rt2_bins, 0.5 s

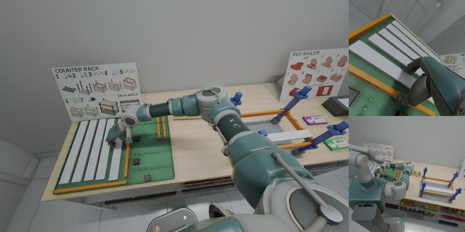R 515 126 899, 0 0 -100, 20 98 0, 58, tips 15 11 124, 24 83 126, 6 84 125, -10 40 66, -22 39 59. Base. Head -19 52. Camera 125 -27 1535, 58 -20 -79, -32 -95 0

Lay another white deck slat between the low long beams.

0 135 145 127 128 128 128 143 129 132 127 128 124 127 128 124 127 128 128 127 128 128 128 128 128 128 128 128
